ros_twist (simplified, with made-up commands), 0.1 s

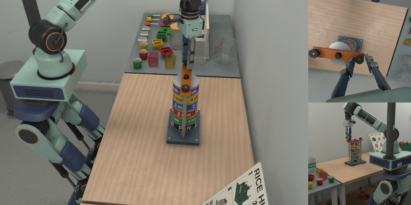R 552 36 283, 0 0 -100, -40 92 0, 39. Base. Camera 568 -1011 934, -11 76 -64, 99 12 -2

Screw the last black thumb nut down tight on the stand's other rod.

twist: {linear: {x: 0.000, y: 0.000, z: 0.000}, angular: {x: 0.00, y: 0.01, z: 1.98}}
gripper: {position: 0.039}
cmd_vel: {linear: {x: 0.000, y: 0.000}, angular: {z: 0.00}}
